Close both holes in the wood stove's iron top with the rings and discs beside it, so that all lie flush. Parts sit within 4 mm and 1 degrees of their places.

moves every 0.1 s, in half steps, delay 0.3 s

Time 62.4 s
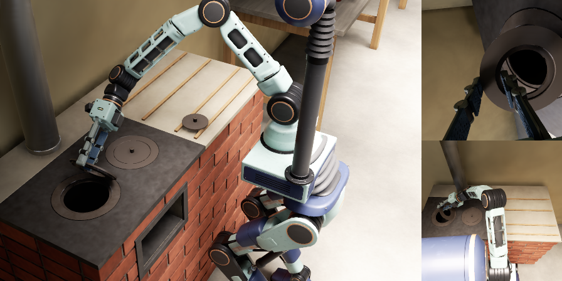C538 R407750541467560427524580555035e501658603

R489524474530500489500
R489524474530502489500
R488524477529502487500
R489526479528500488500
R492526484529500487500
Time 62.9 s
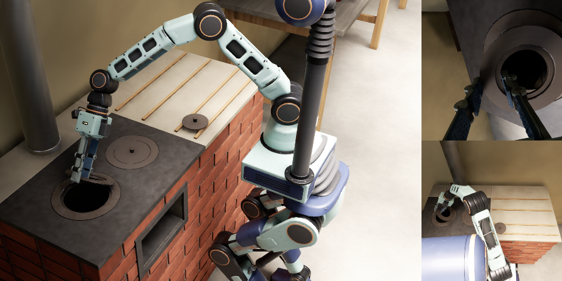C538 R404757534477582448533557575035e497659584

R493524483527500491500
R494518489521500493500
R497512495515500494500
R499504498
hold
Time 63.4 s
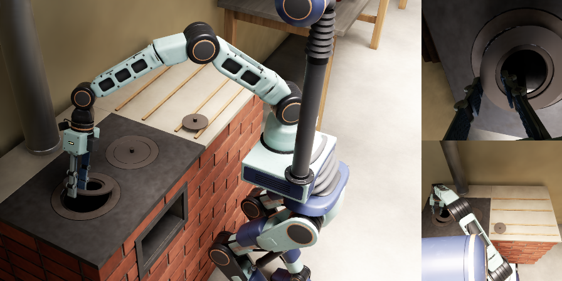C538 R401765529487595471538532587035e492667568

hold
R497504490500500500504
R493510483
R492518480
R493524486
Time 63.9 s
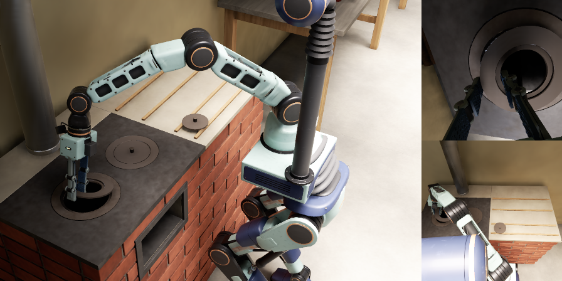C538 R401766529488596474539528587035e491669565

R498528492498500501504
R503524501498500501506
R502520504
R499518503497502499510
R501510502499500498508
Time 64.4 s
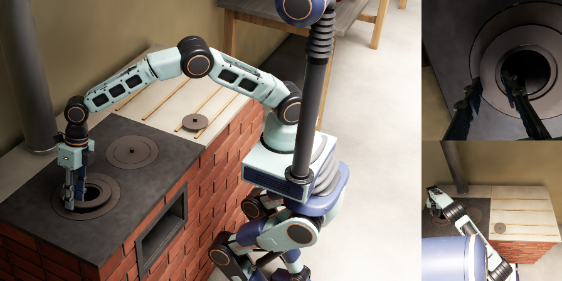C538 R400772525488596474539528588037e488673563

R501504502500500500500
hold
hold
hold
R505478504
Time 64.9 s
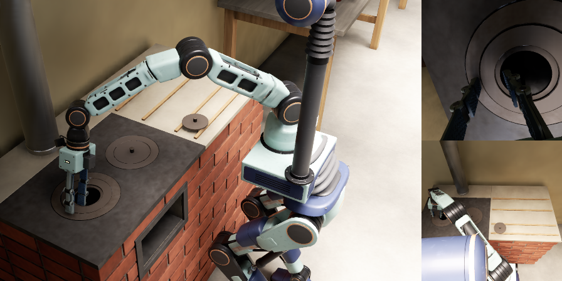C538 R400775526488596474539529587045e487674564

R510454515
R525436535504500498500
R543434552507500496491
R556440565507500496500
R564452575509500495500
R569464581511500494500
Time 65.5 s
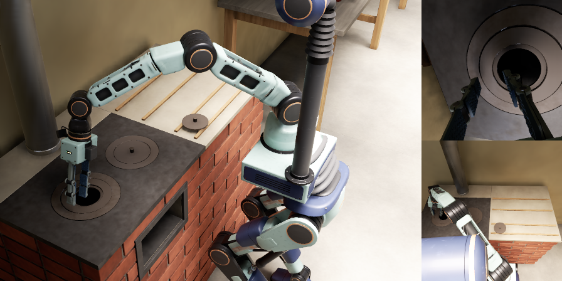C538 R404765531488596475539527588045e494665567

R572472582511500494500
R574478586509500495500
R574482586508500494500
R574488586508500494500
R573492584509498495500
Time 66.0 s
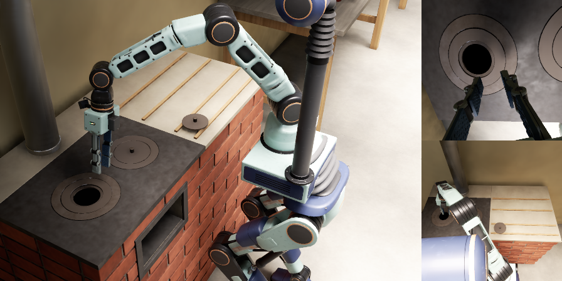C538 R421754552491598483540519589036e510649575

R573494584509498495500
R574496586508500494500
R574498586508500494500
R574500586507500496500
R576502585507500496500
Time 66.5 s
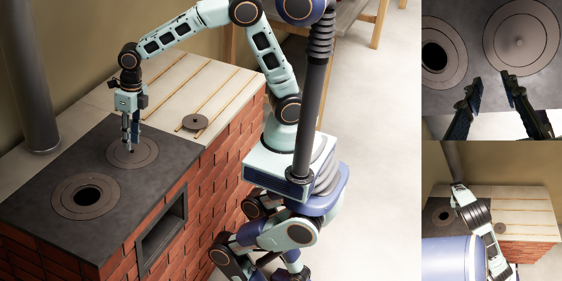C538 R441751575494599490540512591036e526641581

R573504584507500496500
R573506584507500496500
R572508582507500496500
R572510582504500495500
R573514584504500495500
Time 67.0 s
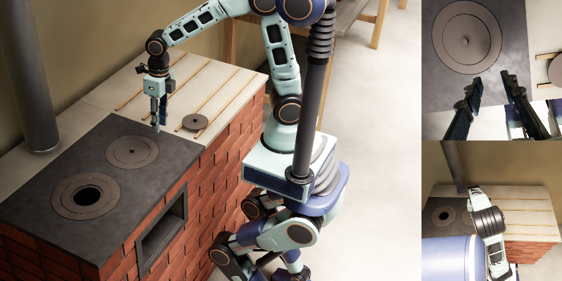C538 R461751598496600495541506591036e540636586

R568516579
R562518572
R550516557
R535512541
R516506519
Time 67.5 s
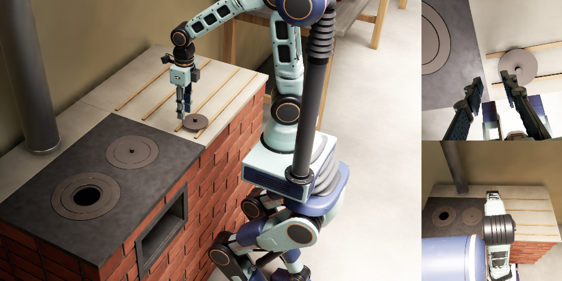C538 R481754620498600499541502591036e548635589

R505502506
hold
hold
R499520503502500499500
R497540504
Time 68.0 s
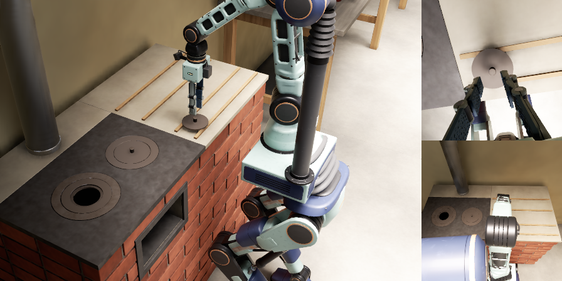C538 R487757628499600499541502591036e548635590

R497548504502500499500
R501542502
R500530500
R500520500e482504496
R500510500
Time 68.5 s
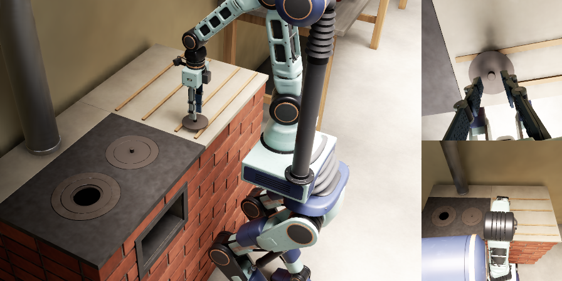C538 R487765628500600500541500591036e541636591

hold
hold
R500500500500500500464
hold
hold
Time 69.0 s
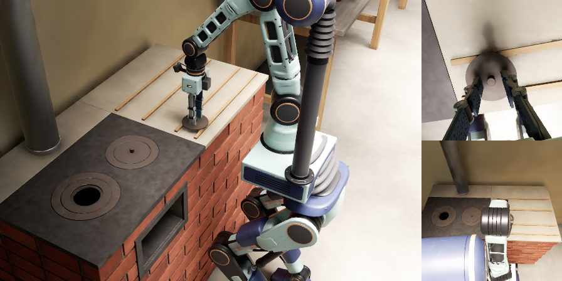C538 R487768628499600500541500591036e538637591

hold
hold
hold
hold
hold
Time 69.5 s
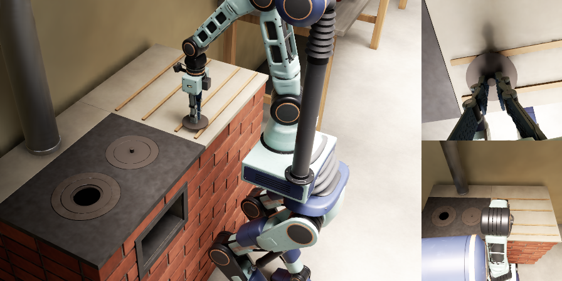C538 R487768628500600500541500591015e538637591

R499484498
R495466496
R482450482
R468442465
R451452444
R436464429
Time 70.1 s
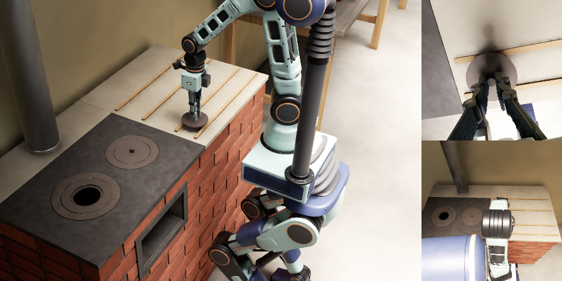C538 R485762627500600500541500591015e543636590

R432480425
R428486422
R430492421
R429496420500500500500
R430500421
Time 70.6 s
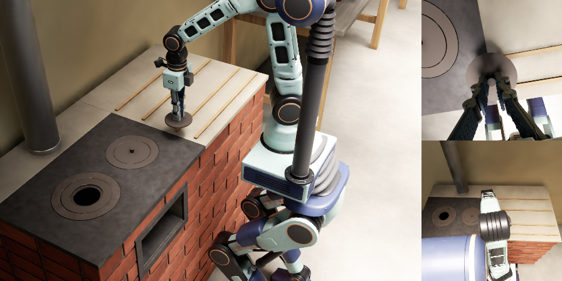C538 R469754608500600501541499591015e540636586

R428502422
R430504421
R430506421
R429508420
R430508421
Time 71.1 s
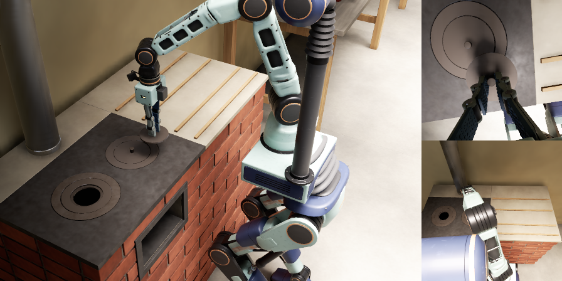C538 R450755587501600501541499591015e526641581

R428510422
R429510424e444540461
R431512423
R430514421
R431516423
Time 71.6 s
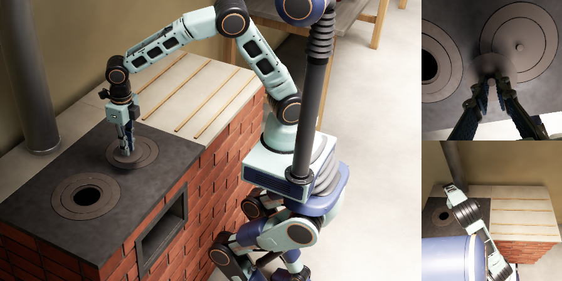C538 R430758565501600501541499591015e509650572

R431514423
R437514431
R446512440
R459510456
R471506470
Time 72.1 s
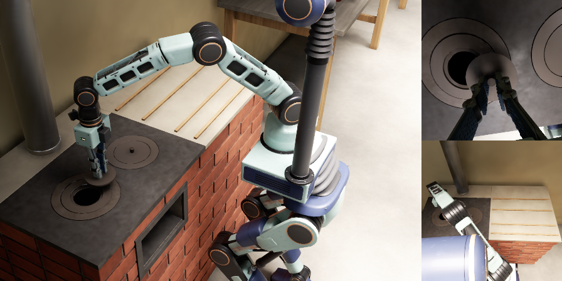C538 R412763544501600501541499591015e494667562

R485500485
hold
R501496502
hold
hold
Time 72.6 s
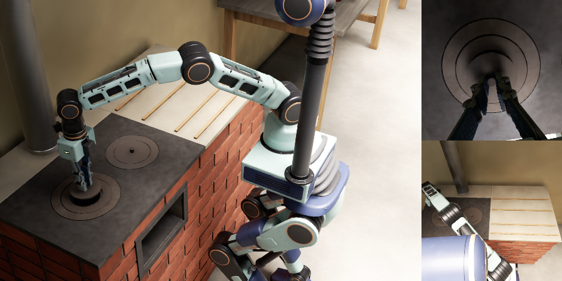C538 R406765537500600500541500591015e489675558

hold
R502514499
R502530499501500502500
R502532499
R500520500
R501514502
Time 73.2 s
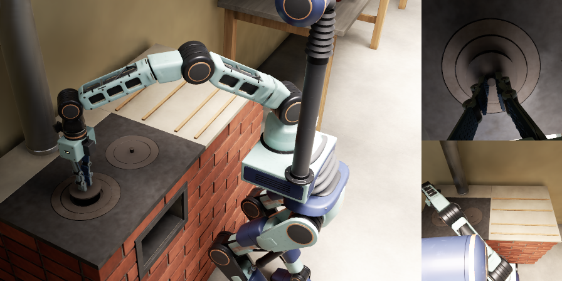C538 R406767537500600500541500591015e488675558

R500512500
R500506500
R500502500500500500519
hold
hold
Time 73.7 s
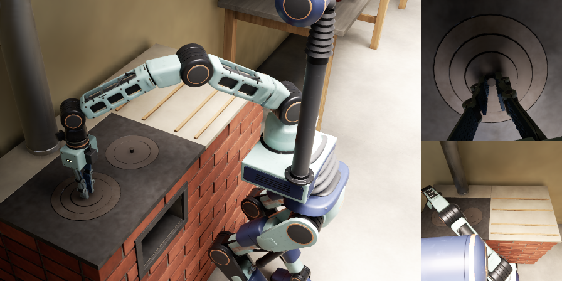C538 R406773537499600501541500591015e488677558

hold
hold
hold
hold
hold
